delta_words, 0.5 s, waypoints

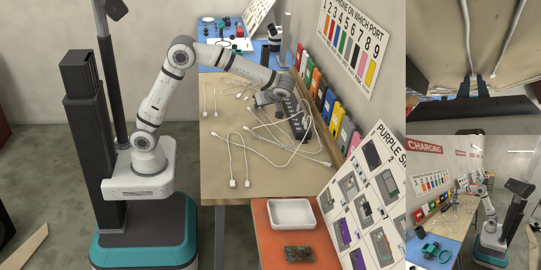R 222 757 1249, -25 73 63, -93 -1 -36, 16. Base. Camera 772, -1 59 81, 100 1 0

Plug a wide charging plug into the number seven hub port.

R up 13 tipaway 0 close 16
